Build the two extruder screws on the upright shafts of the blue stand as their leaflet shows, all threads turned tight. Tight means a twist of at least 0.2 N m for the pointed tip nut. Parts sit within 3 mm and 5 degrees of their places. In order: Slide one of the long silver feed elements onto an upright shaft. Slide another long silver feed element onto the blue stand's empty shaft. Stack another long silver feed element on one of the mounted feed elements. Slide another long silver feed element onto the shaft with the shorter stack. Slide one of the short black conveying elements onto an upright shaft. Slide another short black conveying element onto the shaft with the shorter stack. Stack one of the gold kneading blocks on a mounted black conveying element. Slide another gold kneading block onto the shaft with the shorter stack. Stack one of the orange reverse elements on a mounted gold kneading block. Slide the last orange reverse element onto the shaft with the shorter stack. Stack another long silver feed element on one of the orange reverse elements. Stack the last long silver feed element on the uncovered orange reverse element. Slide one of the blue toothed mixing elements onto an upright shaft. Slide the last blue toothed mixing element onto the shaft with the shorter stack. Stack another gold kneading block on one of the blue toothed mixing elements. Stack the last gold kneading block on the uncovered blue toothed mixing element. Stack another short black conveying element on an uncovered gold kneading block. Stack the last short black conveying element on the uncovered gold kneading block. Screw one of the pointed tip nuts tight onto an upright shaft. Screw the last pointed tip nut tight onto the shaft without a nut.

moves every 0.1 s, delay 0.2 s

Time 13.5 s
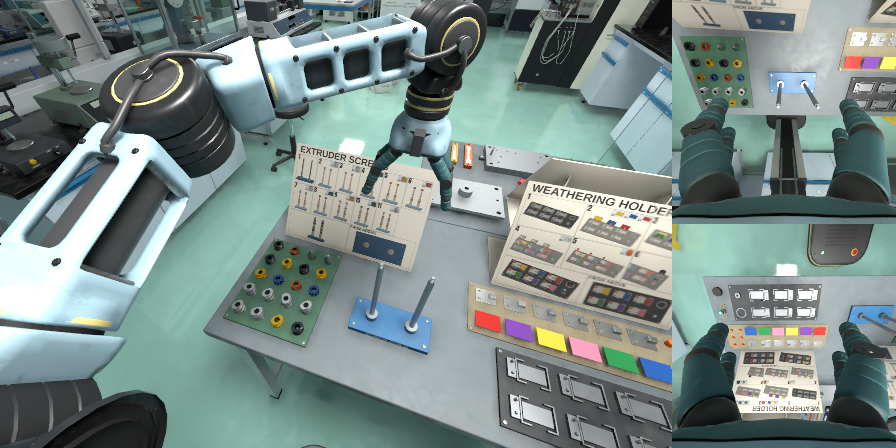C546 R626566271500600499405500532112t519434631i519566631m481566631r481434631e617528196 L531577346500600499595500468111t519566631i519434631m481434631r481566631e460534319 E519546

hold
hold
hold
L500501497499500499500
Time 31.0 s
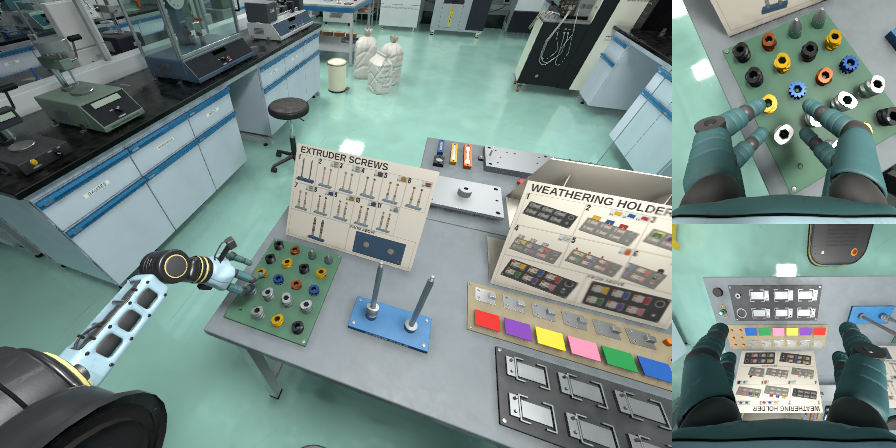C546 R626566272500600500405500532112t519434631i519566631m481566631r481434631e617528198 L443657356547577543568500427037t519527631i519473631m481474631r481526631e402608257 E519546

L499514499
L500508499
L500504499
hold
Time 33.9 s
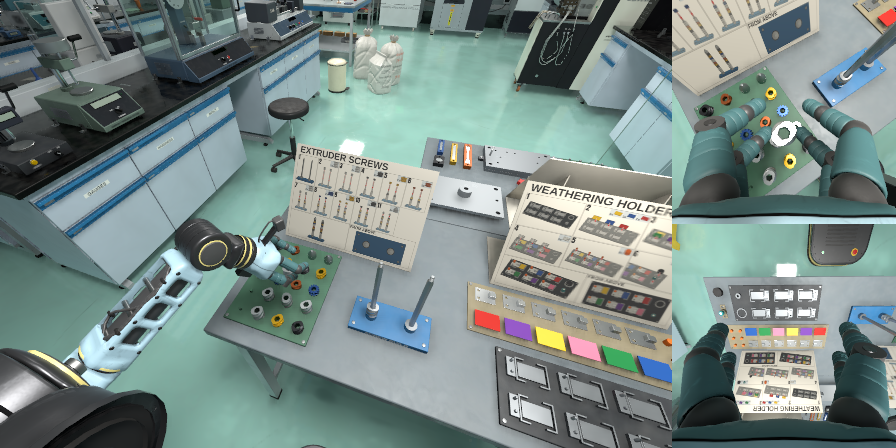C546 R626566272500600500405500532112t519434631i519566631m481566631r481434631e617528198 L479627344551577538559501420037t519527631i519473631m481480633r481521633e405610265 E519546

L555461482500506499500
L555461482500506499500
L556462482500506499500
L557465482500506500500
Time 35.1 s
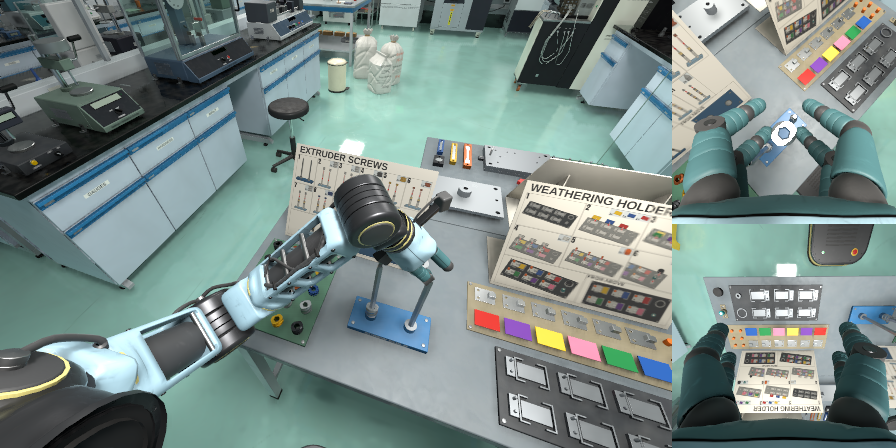C546 R626566272500600500405500532112t519434631i519566631m481566631r481434631e617528198 L543602328557577528543501410037t519527631i519473631m481480633r481521633e453609300 E519546

L505501499
hold
L499499500500500499500
hold
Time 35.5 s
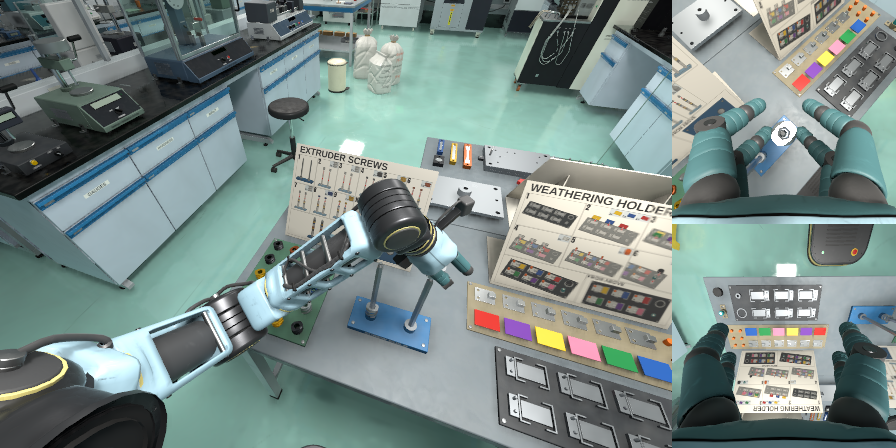C546 R626566272500600500405500532112t519434631i519566631m481566631r481434631e617528198 L549603328558577527542501409037t519527631i519473631m481480633r481521633e458608300 E519546

hold
L498500499
hold
hold
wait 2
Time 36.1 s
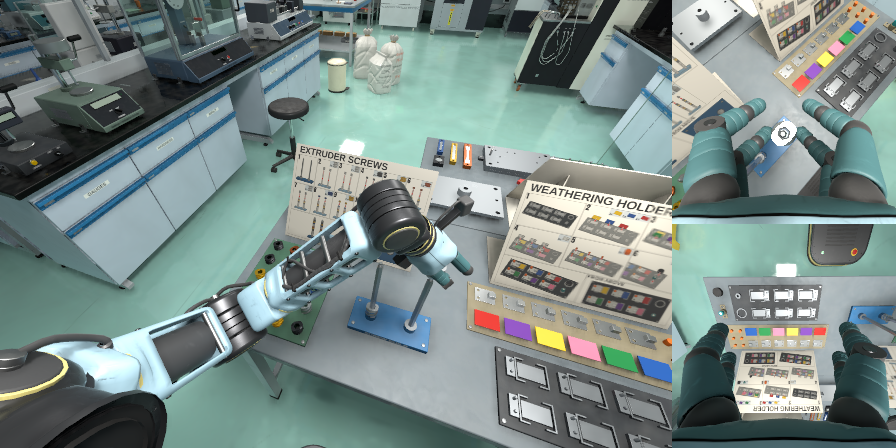C546 R626566272500600500405500532112t519434631i519566631m481566631r481434631e617528198 L549603328558577527542500409037t519527631i519473631m481480633r481521633e458608299 E519546

L499502500500498500500
L498505500500497500500
L498509500
L498511500
L498513500
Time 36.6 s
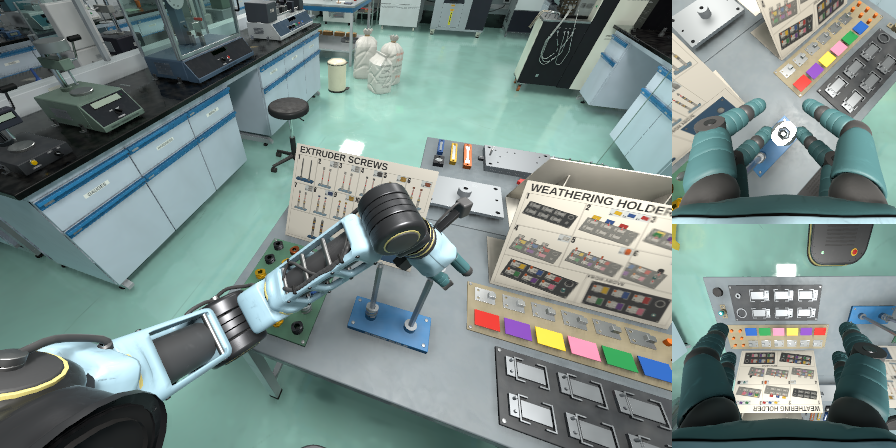C546 R626566272500600500405500532112t519434631i519566631m481566631r481434631e617528198 L549604328558577528544500410037t519527631i519473631m481480633r481521633e458608299 E519546

L498513499
L499513499
L499513499500499500500
L499518499
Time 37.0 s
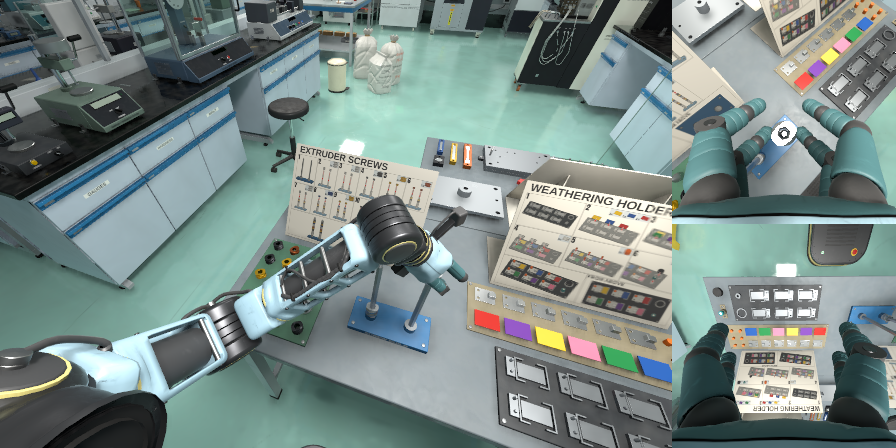C546 R626566272500600500405500532112t519434631i519566631m481566631r481434631e617528198 L549609328557577529544500410037t519527631i519473631m481480633r481521633e456610297 E519546

L498524499501499499500
L497528499504500493500
L496529498507500486500
L495529498509500481500
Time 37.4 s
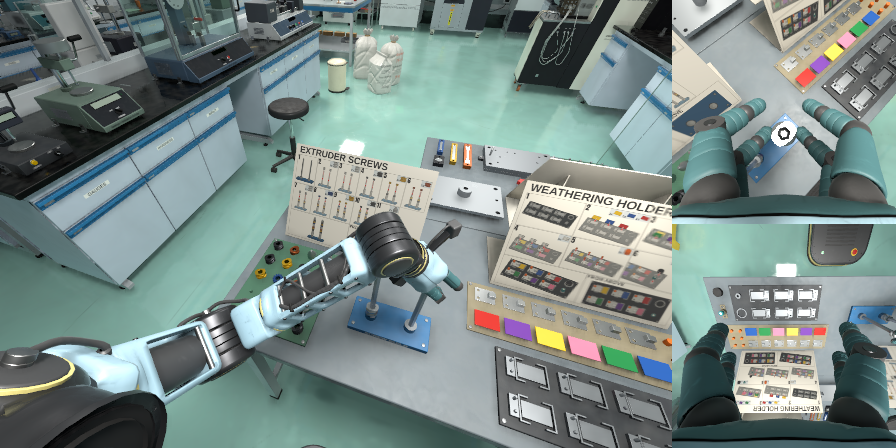C546 R626566272500600500405500532112t519434631i519566631m481566631r481434631e617528198 L549617328558576530545500411037t519527631i519473631m481480633r481521633e454612295 E519546

L494531498509500481500e460513470
L496542498507500487500e470509475
L497554498
L498562499
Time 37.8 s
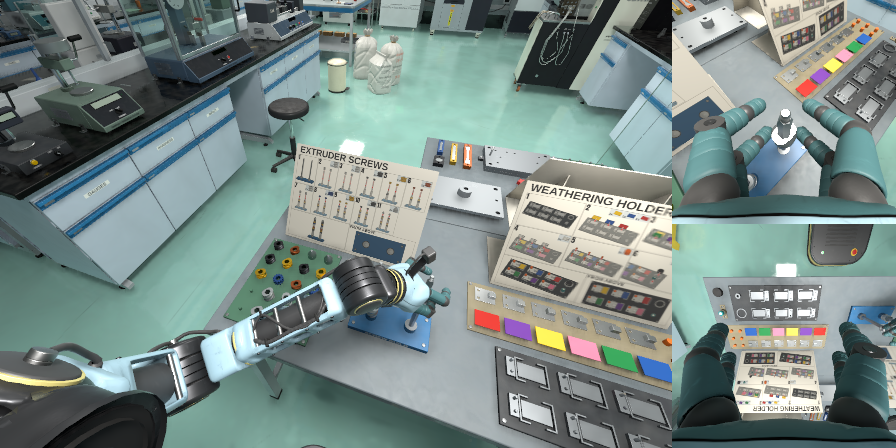C546 R626566272500600500405500532112t519434631i519566631m481566631r481434631e617528198 L548628328572559537545500411037t519527631i519473631m481480633r481521633e441618285 E519546

L498562499
L498550499
L499536499
L499521499
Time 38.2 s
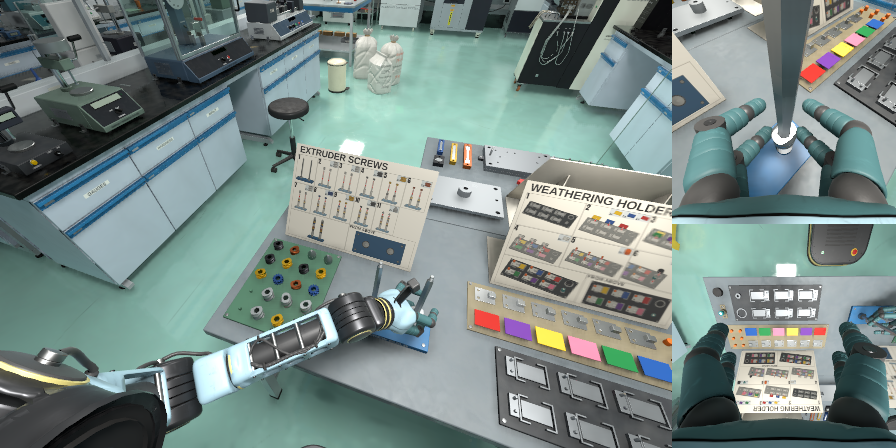C546 R626566272500600500405500532112t519434631i519566631m481566631r481434631e617528198 L548649328574556538545500411037t519527631i519473631m481480633r481521633e436620278 E519546

L499511499
hold
hold
hold
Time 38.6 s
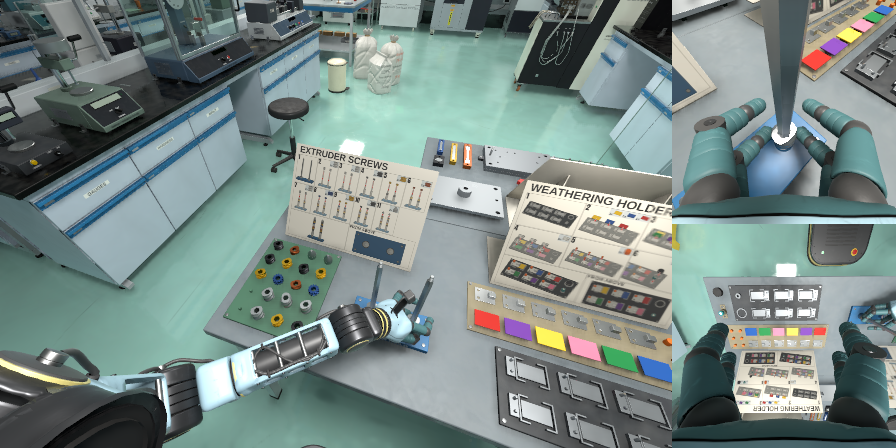C546 R626566272500600500405500532112t519434631i519566631m481566631r481434631e617528198 L548657328574556538545500411037t519527631i519473631m481480633r481521633e437621276 E519546

L499499500m500505499r500495499
L499498500m500501500r500501500
Lt500502500i500498500m500498500r500502500
Lt500505500i500495500m500496500r500504500
L499499499t500506500i500494500m500488498r500511498
Lt500502500i500498500
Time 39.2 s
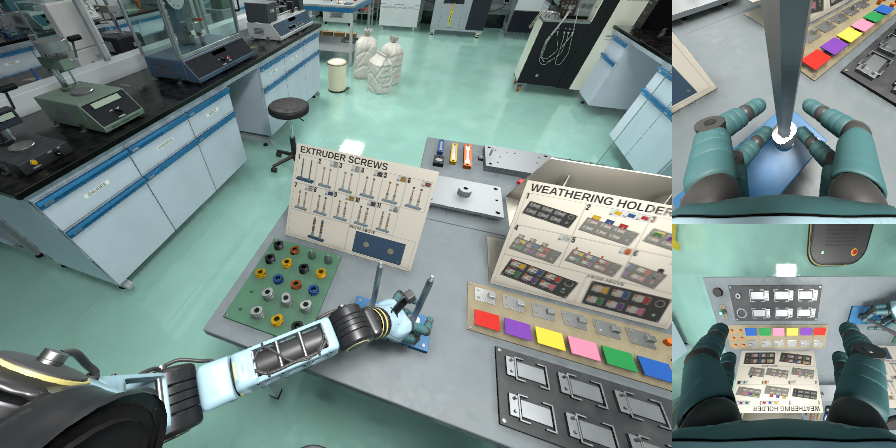C546 R626566272500600500405500532112t519434631i519566631m481566631r481434631e617528198 L548657328574556538545500411037t519527631i519473631m481479633r481523633e437621276 E519546

Lm500493498r500506498
L497499498t500495500i500504500m500503499r500496499
L489499491t500498500i500504499m500507499r500494499
L477499482499498501500t500490498i500516496m500519496r500482496e479500486
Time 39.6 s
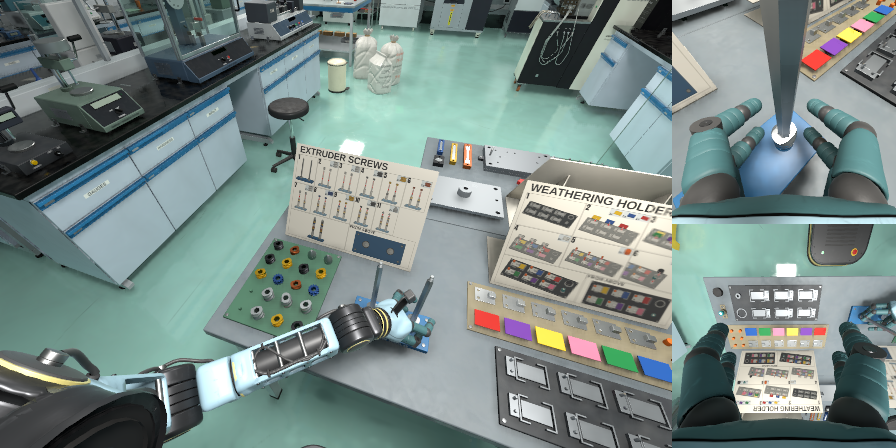C546 R626566272500600500405500532112t519434631i519566631m481566631r481434631e617528198 L548657328574556538545500411045t519531631i519469631m481468632r481532631e437621276 E519546

L461497474498495502500t500496499i500505499m500505499r500495499e467498474
L449495472497492503500t500488497i500516496m500515496r500485496e460495466
L440493484497491504500t500503501i500494502m500493502r500507502e455490471
L436491500496490504500m500492502e455484483
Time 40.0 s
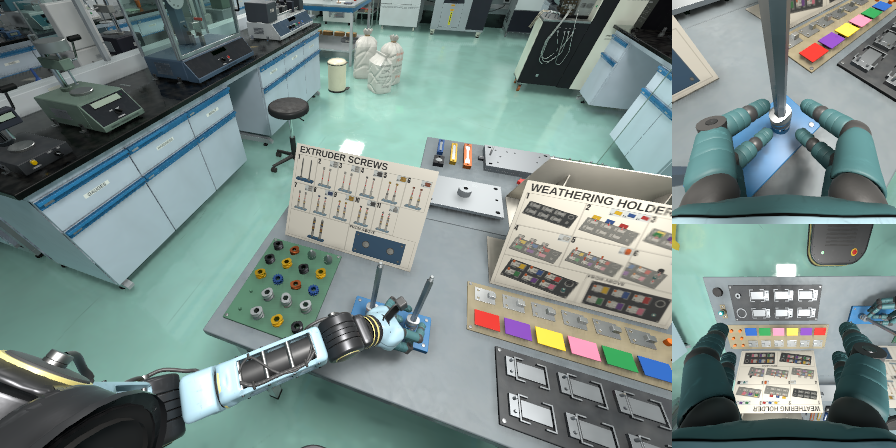C546 R626566272500600500405500532112t519434631i519566631m481566631r481434631e617528198 L540656322572557539547500412027t519523630i519479629m481481629r481520629e430621271 E519546

L436490517496490505500e457480497
L438489527496490505500e460477505
L439491531497490505500e462475509
L438492532497490504500
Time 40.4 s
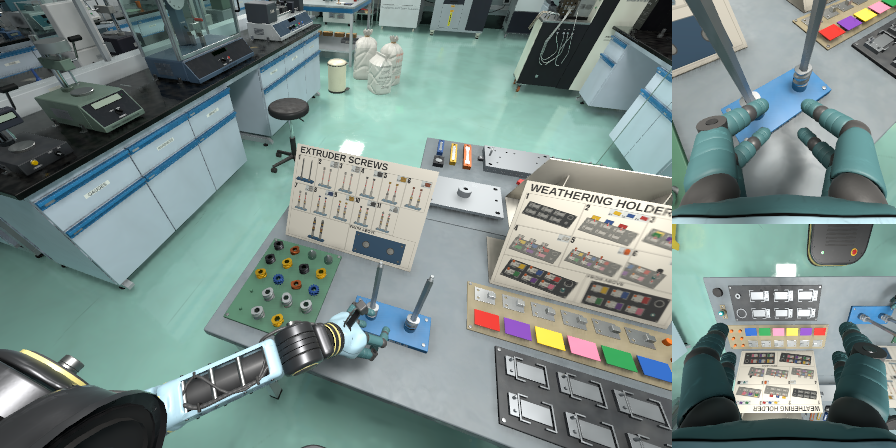C546 R626566272500600500405500532112t519434631i519566631m481566631r481434631e617528198 L518654321564563544557498418034t519526631i519475631m481476631r481525631e414616264 E519546

L438496532497490504500
L437498531497489505500
L437500531497489505500e471466508
L437501531497490505500
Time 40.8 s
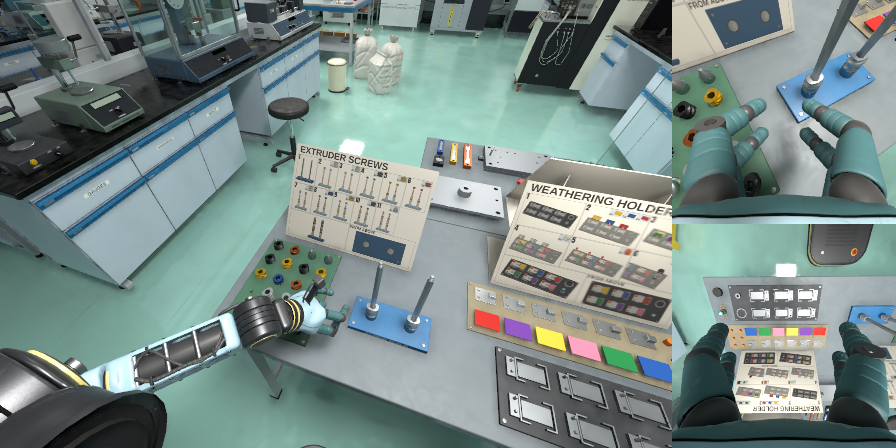C546 R626566272500600500405500532112t519434631i519566631m481566631r481434631e617528198 L496651332555568548567498426036t519526631i519474631m481474631r481527631e400606267 E519546

L437502532496490505500
L439504530496490505500
L449505525497491504500
L461506518498493503500
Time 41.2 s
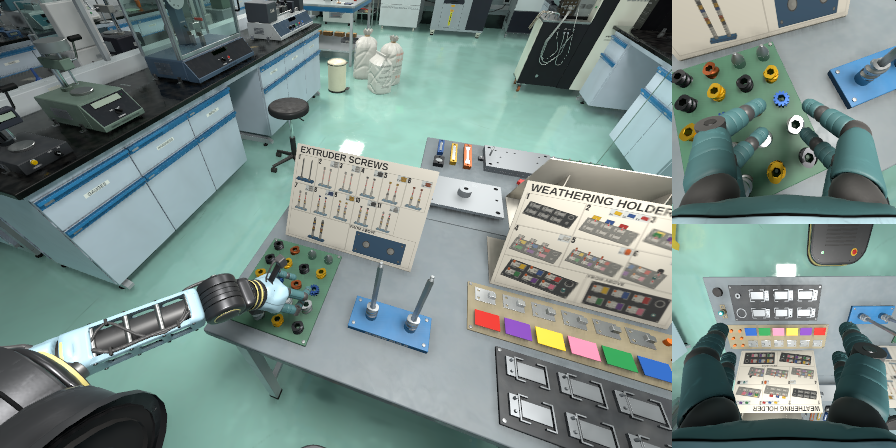C546 R626566272500600500405500532112t519434631i519566631m481566631r481434631e617528198 L473652343545573551576499435036t519526631i519474631m481474631r481527631e390592270 E519546

L476505511
L487504505
L495502502
hold
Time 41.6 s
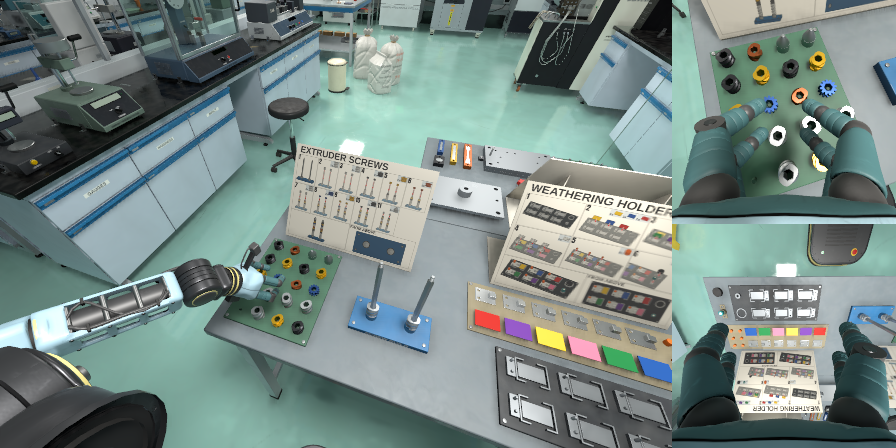C546 R626566272500600500405500532112t519434631i519566631m481566631r481434631e618528198 L458654351538577552581499442036t519526631i519474631m481474631r481527631e386585272 E519546

hold
hold
L499509499e503505500
L499519499e506511499
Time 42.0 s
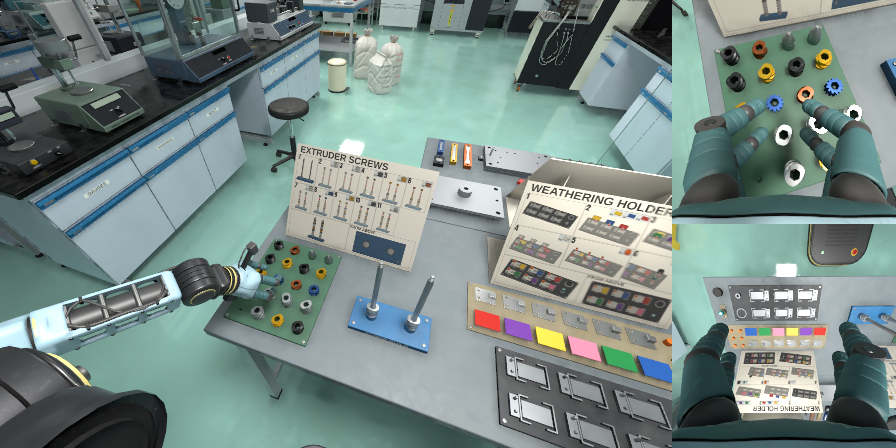C546 R626566272500600500405500532112t519434631i519566631m481566631r481434631e617528198 L456655351537577552581500442036t519526631i519474631m481474631r481527631e386585272 E519546

L499523499e507515498
L500520499e507514497
L500514499e505510498
L499508499e503505499
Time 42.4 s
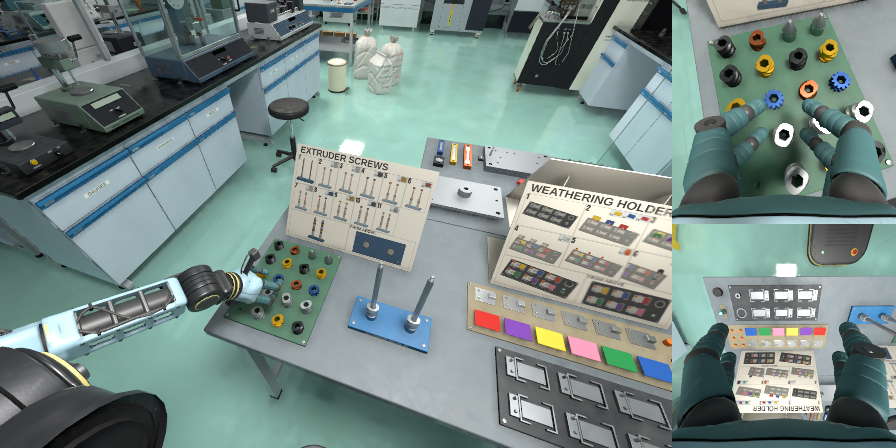C546 R626566272500600500405500532112t519434631i519566631m481566631r481434631e618528198 L456661351537577552581500442036t519526631i519474631m481474631r481527631e387588271 E519546

Le502503500
L499501499
hold
hold
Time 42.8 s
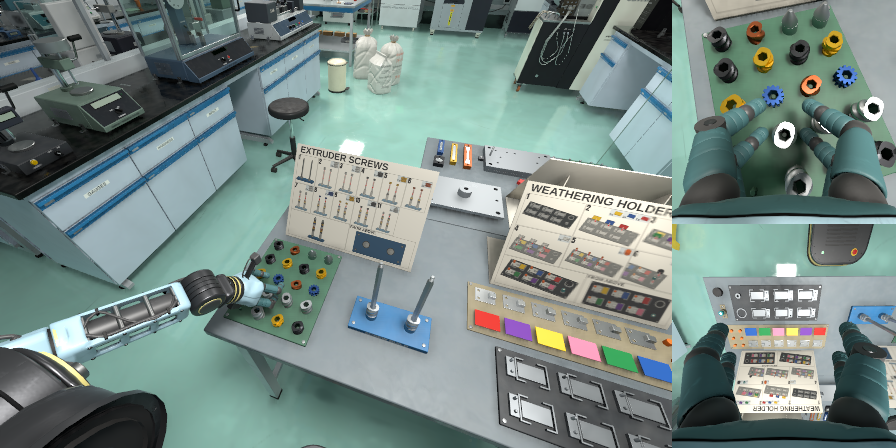C546 R626566272500600500405500532112t519434631i519566631m481566631r481434631e618528198 L456664351537577552581500442036t519526631i519474631m481474631r481527631e389591271 E519546

hold
Lm500508500r500492500
hold
Lm500508500r500492500
Lm500508500r500492500
Lm500509499r500492500
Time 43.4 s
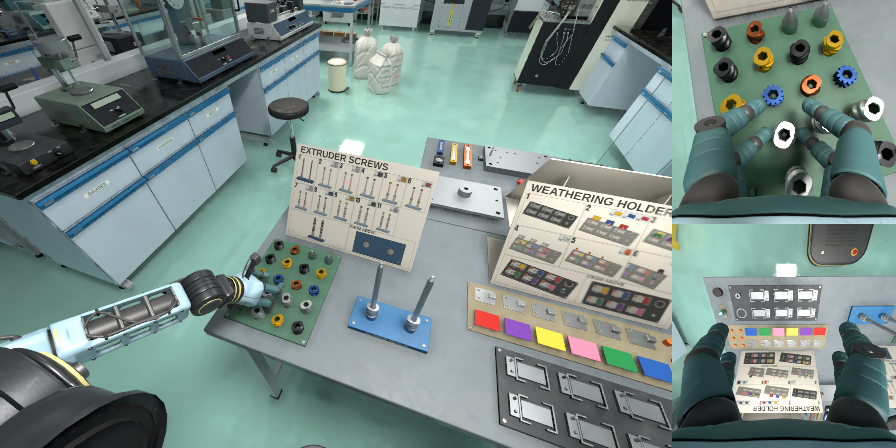C546 R626566272500600500405500532112t519434631i519566631m481566631r481434631e618528198 L456664351537577552581500442036t519526631i519474631m481479631r481522631e389591271 E519546

Lm500510498r500491499
Lm500512497r500490498
Lm500514496
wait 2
L500494499
L501486499
L505472499501502500500
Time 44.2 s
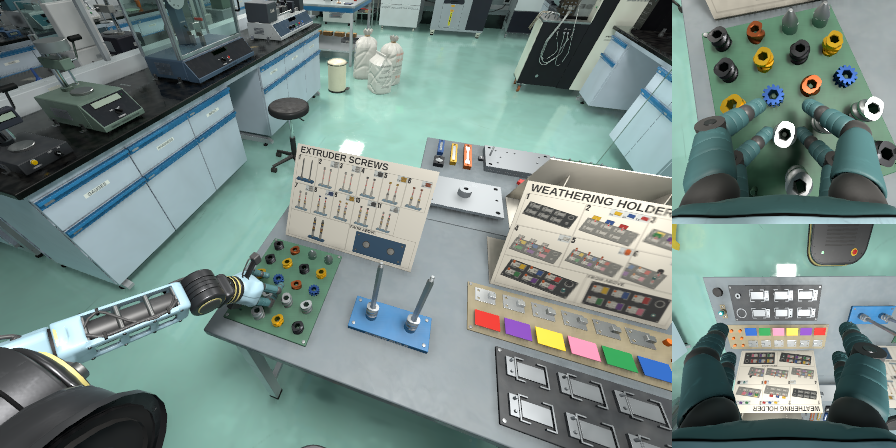C546 R626566272500600500405500532112t519434631i519566631m481566631r481434631e618528198 L456664352537577552581500442036t519526631i519474631m481481632r481521633e389591271 E519546

L511461497501505500500
L524453494500511500500e491470519
L537451492500517500500e496474525
L547452490500520500500
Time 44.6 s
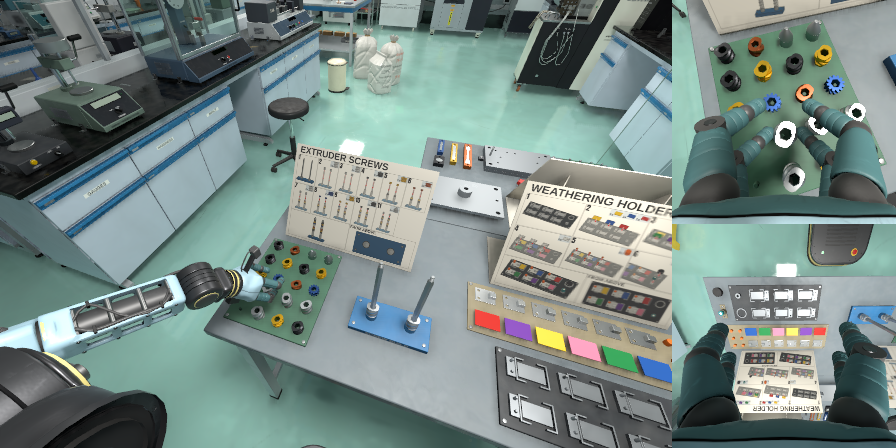C546 R626566272500600500405500532112t519434631i519566631m481566631r481434631e618528198 L458656351538577552580500440036t519526631i519474631m481481632r481522633e386586272 E519546

L552454488500522499500
L553455487500522499500
L554455487500523499500
L554455487500523499500
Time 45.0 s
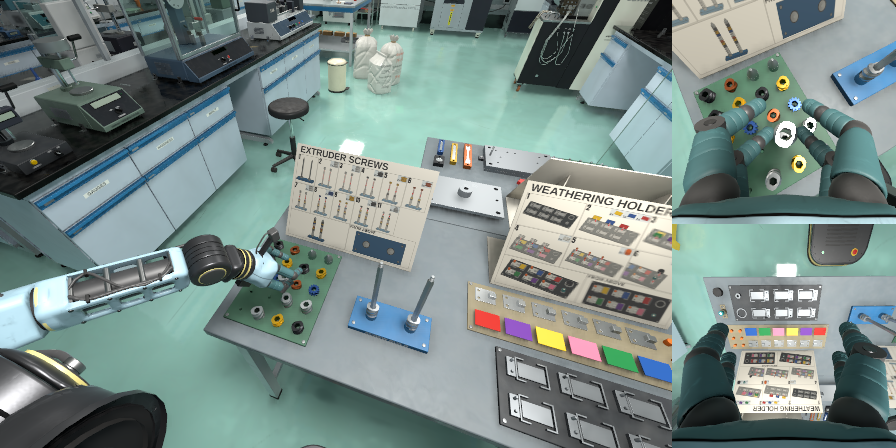C546 R626566272500600500405500532112t519434631i519566631m481566631r481434631e617528198 L474638348548577542565501424036t519526631i519474631m481481632r481522633e387580280 E519546

L555455488500523499500
L555455488500522499500
L555455487500522500500
L555456487500522500500
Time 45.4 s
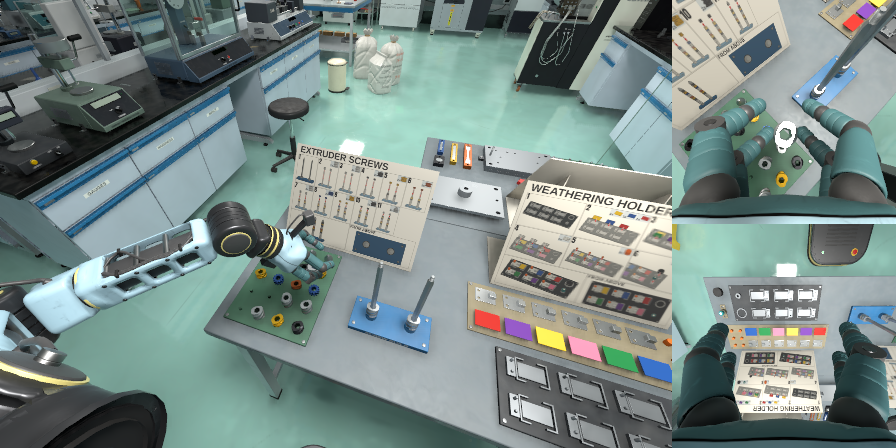C546 R626566272500600500405500532112t519434631i519566631m481566631r481434631e617528198 L493622343558577527541500409036t519526631i519474631m481482632r481522633e396589290 E519546

L554459486500522499500
L548469487500519499500
L539481488500514499500
L525492491
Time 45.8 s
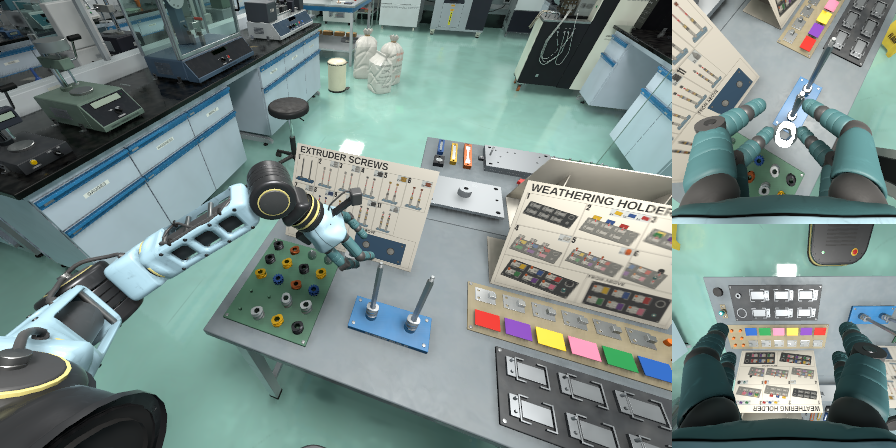C546 R626566272500600500405500532112t519434631i519566631m481566631r481434631e617528197 L514607338563577510515500401036t519526631i519474631m481482632r481522633e415594304 E519546

L513498495500503499500
L504500498
hold
hold
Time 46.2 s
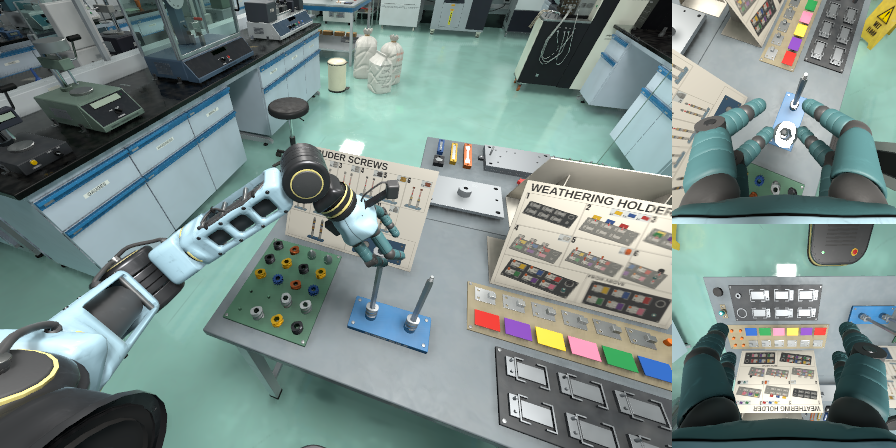C546 R626566271500600500405500532112t519434631i519566631m481566631r481434631e617528197 L525602335564577501502500400036t519526631i519474631m481482632r481522633e425594310 E519546

hold
hold
L499501500500501500500
L500503501
L500504501500502500500
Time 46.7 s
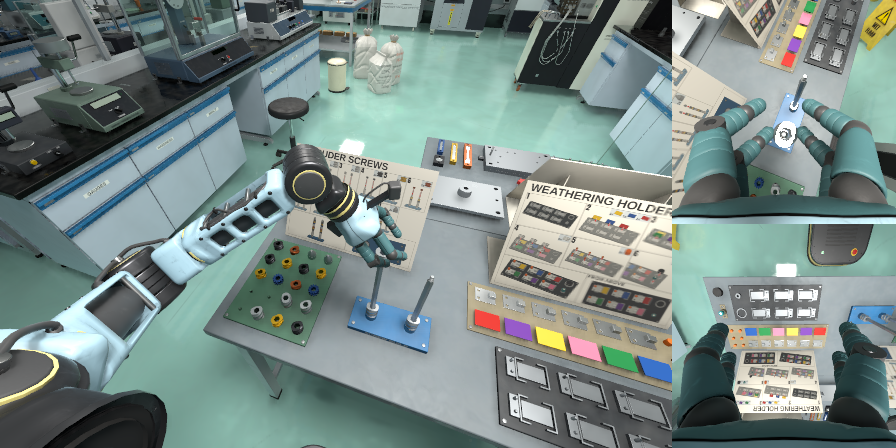C546 R626566272500600500405500532112t519434631i519566631m481566631r481434631e617528197 L526603335564576501502500400036t519526631i519474631m481482632r481522633e426594310 E519546

L499504500
L499506499
L499510499
L499512499
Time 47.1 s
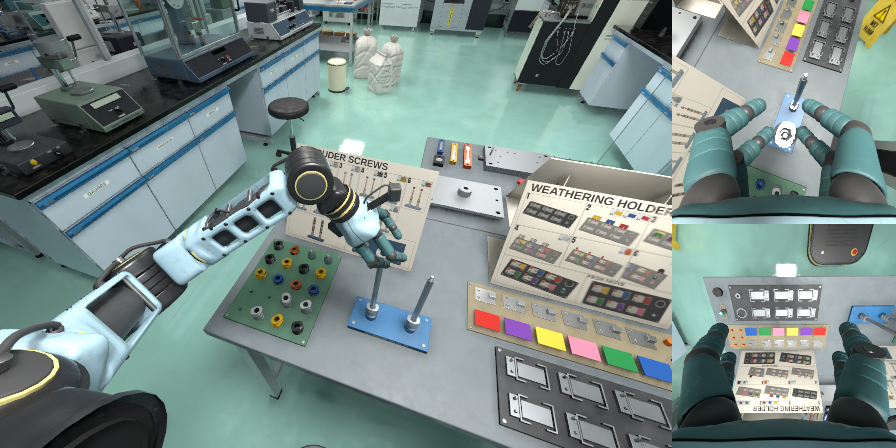C546 R626566272500600500405500532112t519434631i519566631m481566631r481434631e617528197 L526604335564577500500500400036t519526631i519474631m481482632r481522633e426595310 E519546

L498513499
L498513499
L498513500501499500500
L499518500
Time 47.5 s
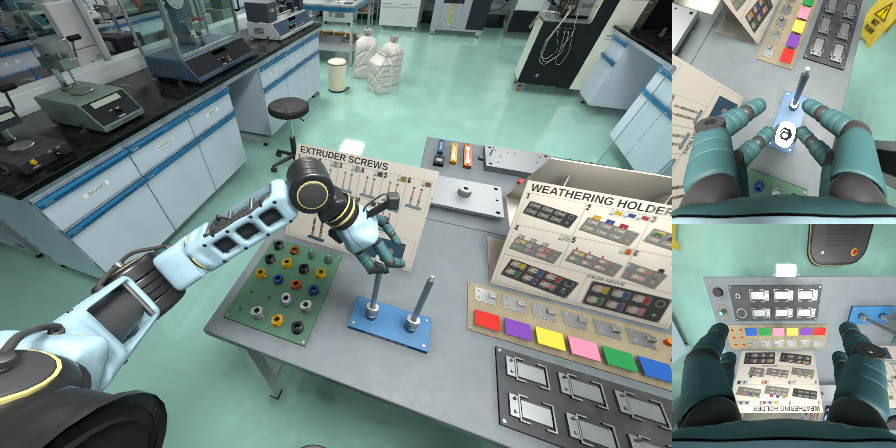C546 R626566272500600500405500532112t519434631i519566631m481566631r481434631e617528197 L526609335564577500500500400036t519526631i519474631m481482632r481522633e426596308 E519546

L499524499500500499500
L498528499500500492500
L496529499500500484500
L495529499500500479500
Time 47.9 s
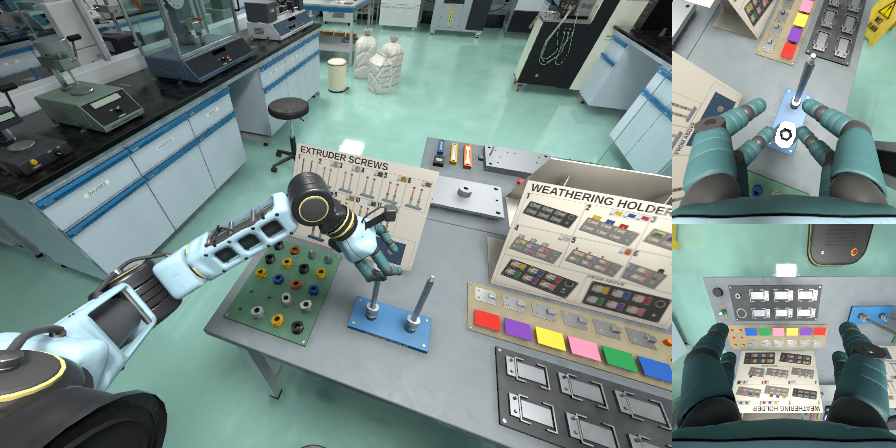C546 R626566272500600500405500532112t519434631i519566631m481566631r481434631e617528198 L526616335565576500500500400036t519526631i519474631m481482632r481522633e424598306 E519546

L494531499501500480500
L496542499501499486500
L498553500
L499551500
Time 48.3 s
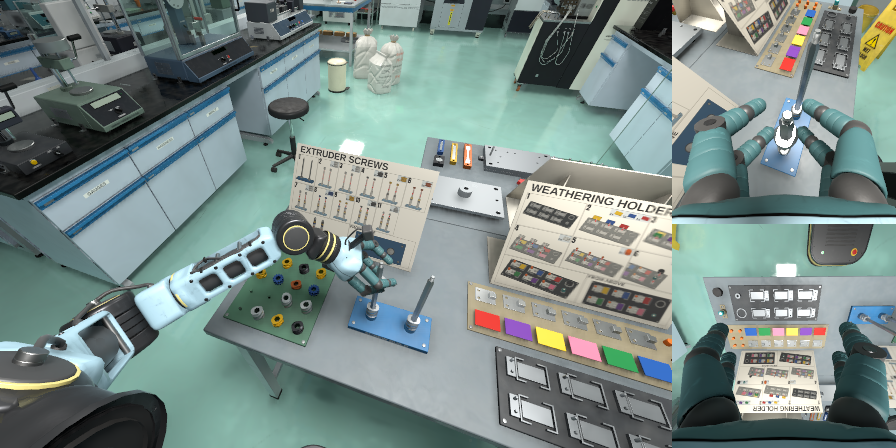C546 R626566272500600500405500532112t519434631i519566631m481566631r481434631e617528198 L525627335581559500500500400036t519526631i519474631m481482632r481522633e417604296 E519546

L499541499
L499529499
L499521499
L499513499
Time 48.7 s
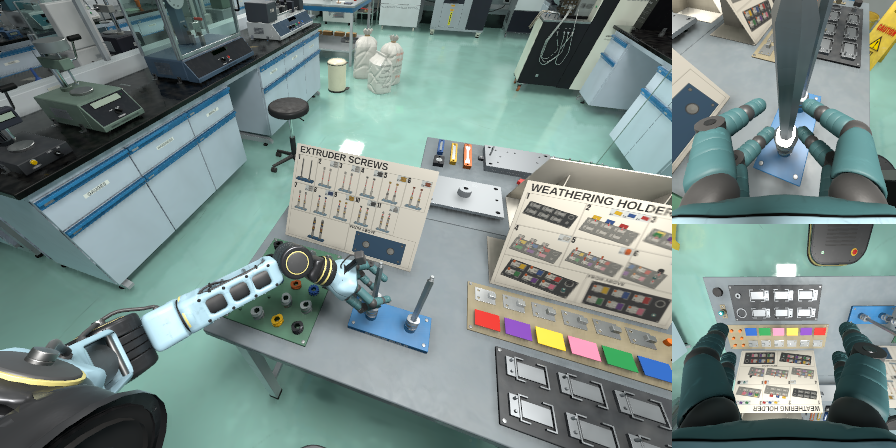C546 R626566272500600500405500532112t519434631i519566631m481566631r481434631e617528198 L525645335583556500500500400036t519526631i519474631m481482632r481523633e418609289 E519546

L499507499
hold
hold
hold
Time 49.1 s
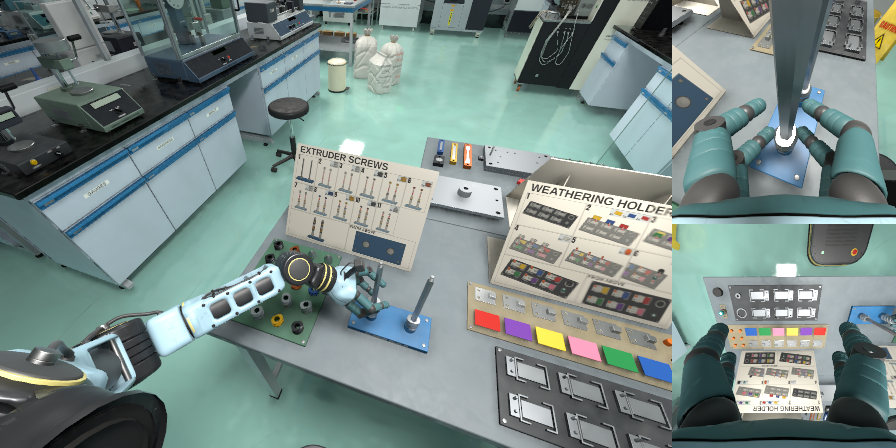C546 R626566272500600500405500532112t519434631i519566631m481566631r481434631e617528198 L525649335583556501501500400036t519526631i519474631m481482632r481522633e419610288 E519546

Lm500501499r500494499
L499499500m500501500r500501500
Lt500502500i500498500m500498500r500502500
Lt500505500i500495500m500497500r500504500
Lt500507500i500493500m500488499r500511498
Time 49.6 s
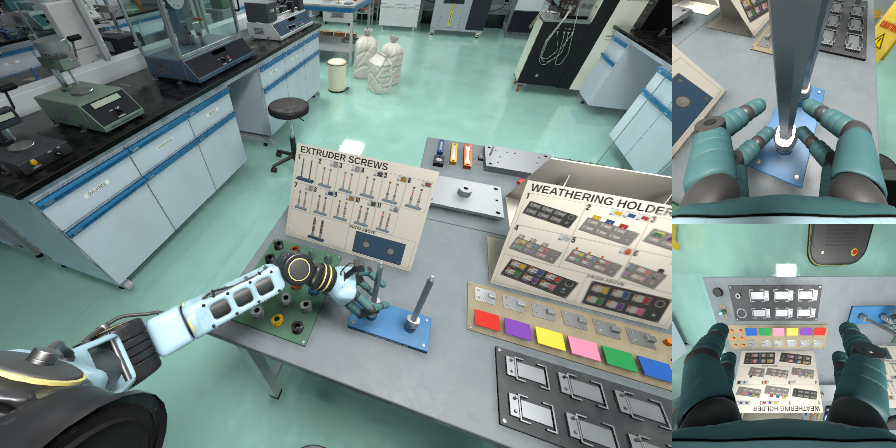C546 R626566272500600500405500532112t519434631i519566631m481566631r481434631e617528198 L525649335583556501501500400036t519526631i519474631m481481632r481523634e419610288 E519546

L499499499t500502500i500497500m500488499r500509498
Lm500492499r500505498
Li500501500r500500499
hold
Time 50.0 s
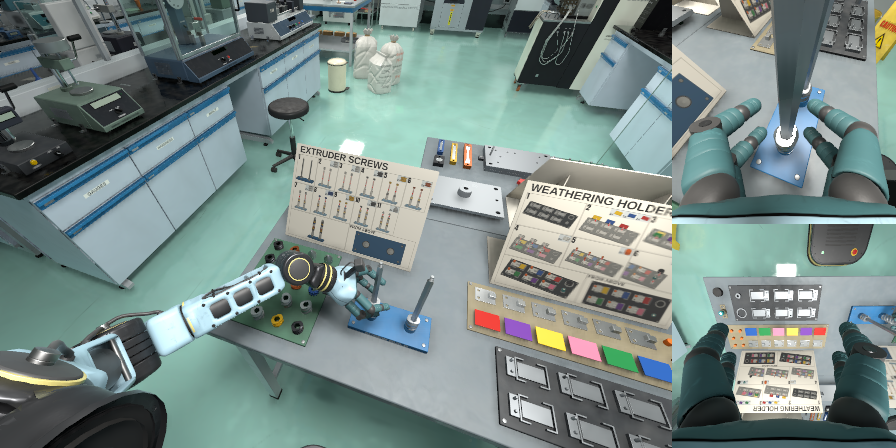C546 R626566272500600500405500532112t519434631i519566631m481566631r481434631e617528198 L525649335583556501501500400046t519531631i519469631m481471632r481532632e419610288 E519546

L491500501t500498500i500503500m500505499r500496499
L478500503t500490498i500515497m500517496r500484496
L460502505t500496500i500506499m500506499r500494499
L443504507t500488497i500519495m500518495r500481495
L432504509500502503500t500502501i500496501m500494501r500504501
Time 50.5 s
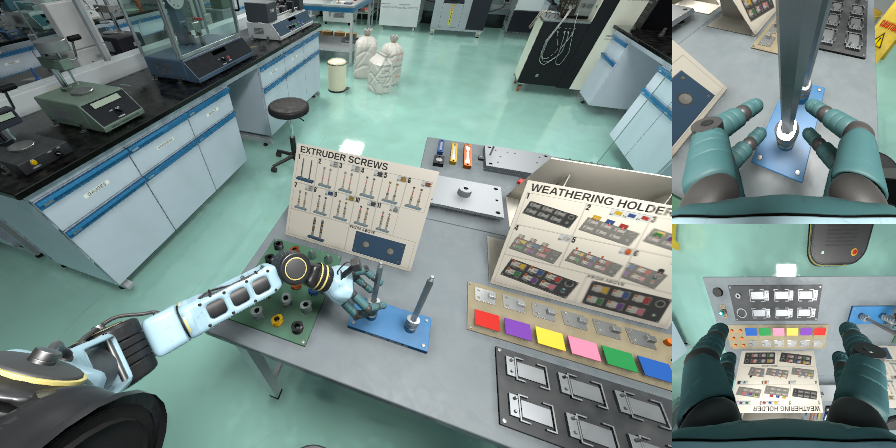C546 R626566272500600500405500532112t519434631i519566631m481566631r481434631e617528198 L522649336583556501501501400038t519527630i519473631m481475630r481527630e417610288 E519546

L428504511500506508500m500492502r500506502
L428503512501509514500t500506502e471469506
L429503513501510517500m500495501
L436504512501510517500
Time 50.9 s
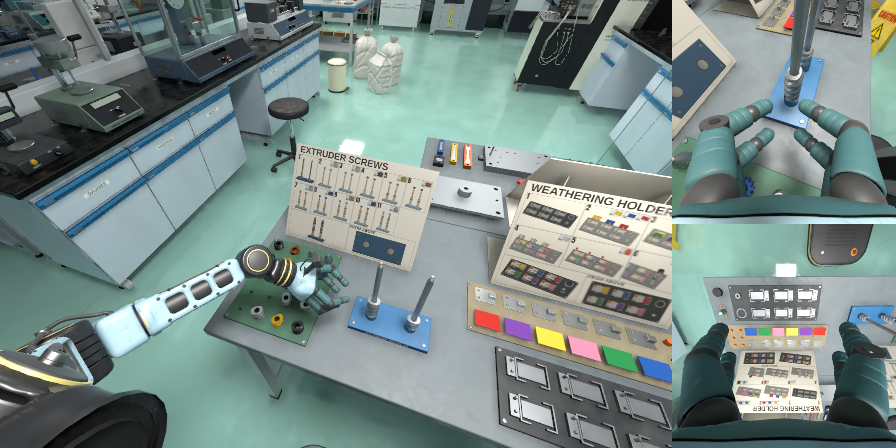C546 R626566272500600500405500532112t519434631i519566631m481566631r481434631e618528198 L499651339581559499498501400029t519524630i519478630m481478630r481522630e405603284 E519546

L448506509501508514500
L465506506500506509500
L480506503500503505500
L490504501
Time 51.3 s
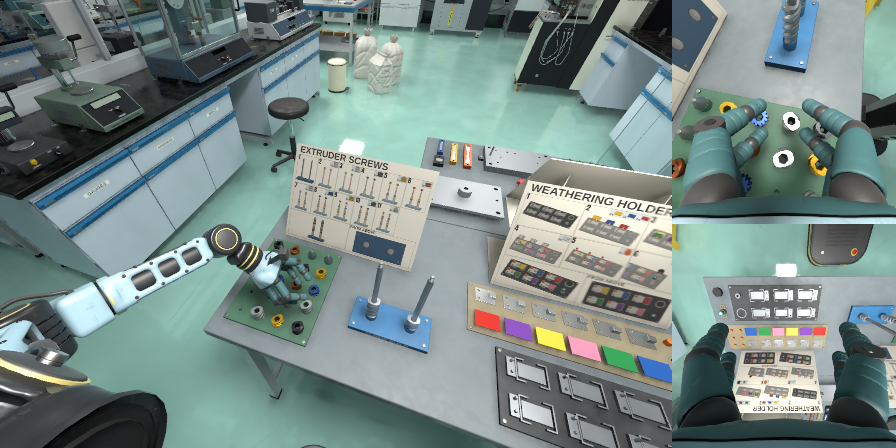C546 R626566272500600500405500532112t519434631i519566631m481566631r481434631e617528198 L476653343567574492487501401036t519526631i519474631m481474631r481526631e397593287 E519546

hold
hold
hold
L498510499
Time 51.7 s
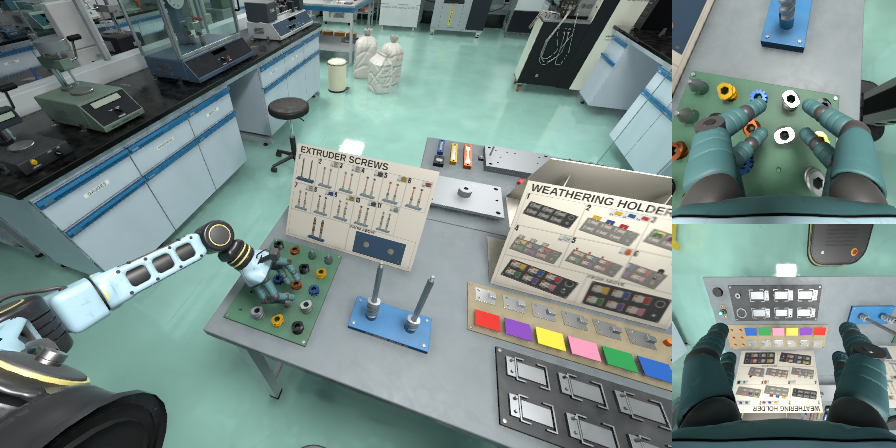C546 R626566272500600500405500532112t519434631i519566631m481566631r481434631e617528198 L471655344564576490484500401036t519526631i519474631m481474631r481526631e397592287 E519546

L497519499
L497523498
L498520498
L499514499
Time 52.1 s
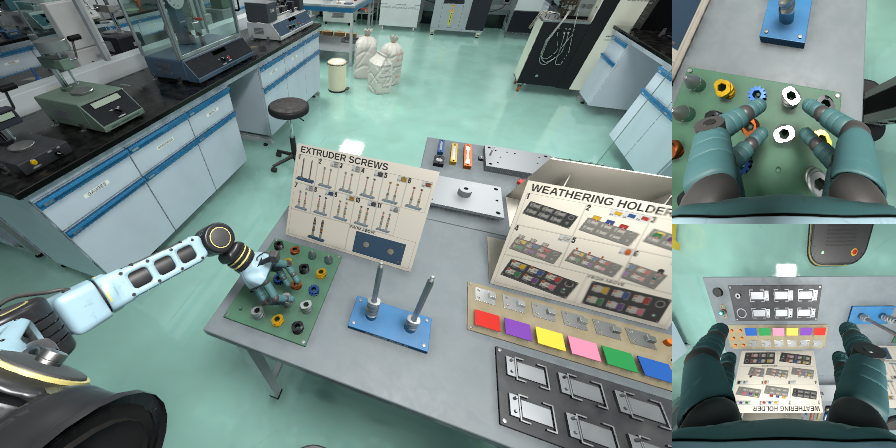C546 R626566272500600500405500532112t519434631i519566631m481566631r481434631e617528198 L470658344564576490484500401036t519526631i519474631m481473631r481526631e397593287 E519546

L500508499
hold
L499501499
hold
